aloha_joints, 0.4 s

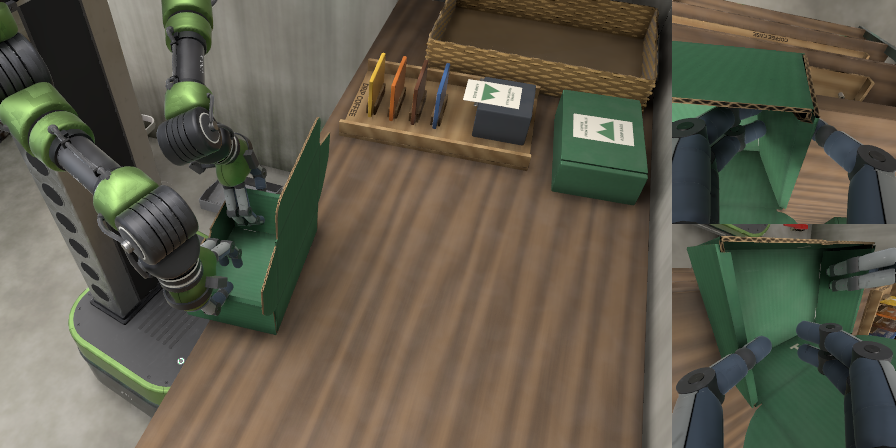R joints 11 4 83 4 -83 -119, 472 -198 919, -13 66 -74, -29 69 66, 22, tips 0 -20 145, 12 19 146, -12 19 147. L joints -50 9 68 -28 -109 -18, 387 -18 860, 27 8 -96, -29 96 0, 29, tips 0 22 144, 12 -26 146, -12 -22 146. Torso joints 813. Base. Camera 933 -601 1687, -36 56 -74, 84 54 0
[-0.879, 0.158, 1.178, -0.487, -1.903, -0.317, 0.23, 0.000, 0.022, 0.144, 0.012, -0.026, 0.146, -0.012, -0.022, 0.146, 0.185, 0.077, 1.452, 0.076, -1.450, -2.073, 0.17, 0.000, -0.020, 0.145, 0.012, 0.019, 0.146, -0.012, 0.019, 0.147, 0.813, 0.000, 0.000, 0.000]

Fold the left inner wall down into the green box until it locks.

[-0.875, 0.153, 1.184, -0.487, -1.900, -0.321, 0.09, 0.000, 0.018, 0.143, 0.012, -0.020, 0.145, -0.012, -0.018, 0.146, 0.188, 0.081, 1.430, 0.080, -1.440, -2.078, 0.30, 0.000, -0.036, 0.148, 0.012, 0.019, 0.146, -0.012, 0.019, 0.147, 0.812, 0.000, 0.000, 0.000]
